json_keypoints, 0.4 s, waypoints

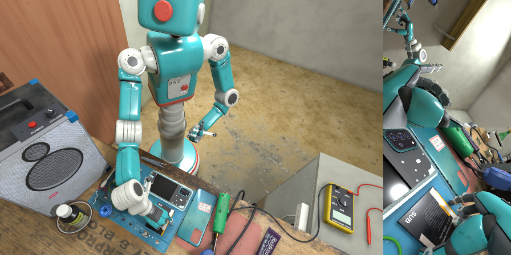R 473 -215 10, -1 -1 -100, 77 64 -1, 44, tips 10 -5 81, 9 68 81, 5 29 49, -7 27 44, -14 26 39. L 274 2 93, 6 6 100, -71 71 0, 50, tips 10 8 79, 15 -81 77, 4 -25 69, -7 -26 70, -16 -51 72. Camera 601 -220 651, -50 29 -81, 42 91 7
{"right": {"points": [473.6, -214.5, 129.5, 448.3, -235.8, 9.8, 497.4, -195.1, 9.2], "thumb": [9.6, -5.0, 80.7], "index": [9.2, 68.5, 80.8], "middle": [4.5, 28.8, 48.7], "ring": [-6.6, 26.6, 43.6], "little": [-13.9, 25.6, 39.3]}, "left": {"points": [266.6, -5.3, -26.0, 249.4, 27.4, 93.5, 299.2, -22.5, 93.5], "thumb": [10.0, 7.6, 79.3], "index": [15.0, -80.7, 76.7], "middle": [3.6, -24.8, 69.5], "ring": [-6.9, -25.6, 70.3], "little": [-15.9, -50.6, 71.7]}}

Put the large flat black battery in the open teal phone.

{"right": {"points": [473.5, -214.3, 124.6, 455.2, -229.5, 5.0, 488.3, -202.0, 4.2], "thumb": [10.5, 15.2, 82.4], "index": [11.2, 45.4, 83.0], "middle": [4.5, 28.9, 46.3], "ring": [-6.6, 26.6, 41.2], "little": [-13.9, 25.6, 37.8]}, "left": {"points": [266.6, -5.1, -26.0, 249.6, 27.2, 93.5, 299.1, -22.3, 93.5], "thumb": [10.0, 7.5, 79.3], "index": [15.1, -81.4, 75.5], "middle": [3.7, -25.2, 69.2], "ring": [-6.9, -25.0, 69.6], "little": [-15.9, -50.7, 71.7]}}
